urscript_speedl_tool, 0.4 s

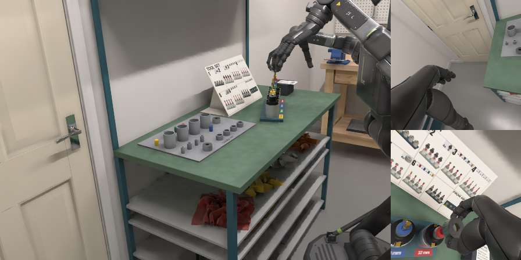R 437 452 2052, 0 100 0, -81 0 58, 35, tips 15 20 124, 24 69 125, 6 71 126, -10 42 56, -22 41 51. L 297 245 1136, 0 100 0, 99 0 14, 96, tips 15 12 123, 21 -106 124, 4 -106 125, -13 -107 122, -28 -104 102. Base. Camera 668, -2 37 93, 100 5 0

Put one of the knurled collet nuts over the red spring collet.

speedl(in_tool([0.000, 0.003, 0.103, 0.00, 0.00, 0.00]), a=5) # right
rq_move(202) # right
set_thumb([0.000, 0.000, 0.000]) # right
set_index([0.000, 0.000, 0.000]) # right
set_middle([0.000, 0.000, 0.000]) # right
set_ring([0.000, 0.000, 0.000]) # right
set_little([0.000, 0.000, 0.000]) # right
speedl(in_tool([0.000, -0.001, 0.000, 0.00, 0.00, 0.00]), a=5) # left
rq_move(0) # left
set_thumb([0.000, 0.000, 0.000]) # left
set_index([0.000, 0.000, 0.000]) # left
set_middle([0.000, 0.000, 0.000]) # left
set_ring([0.000, 0.000, 0.000]) # left
set_little([0.000, 0.000, 0.000]) # left
set_base([0.000, 0.000, 0.000])
